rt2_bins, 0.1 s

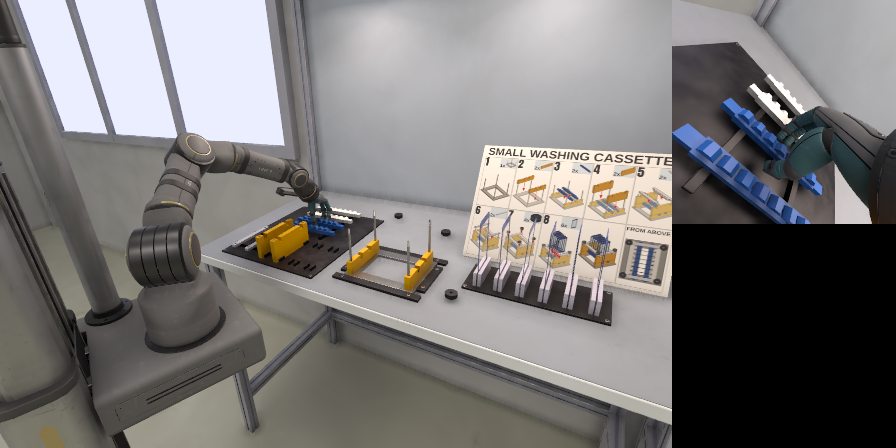R 559 313 23, 0 0 -100, 93 36 0, 34, tips 13 16 105, 18 63 105, 4 63 105. Base. Camera -5 -675 502, 49 78 -40, 82 -56 -8

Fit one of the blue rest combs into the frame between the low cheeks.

0 128 128 128 128 128 128 167 128 134 128 128 124 128 128 123 128 128 128 128
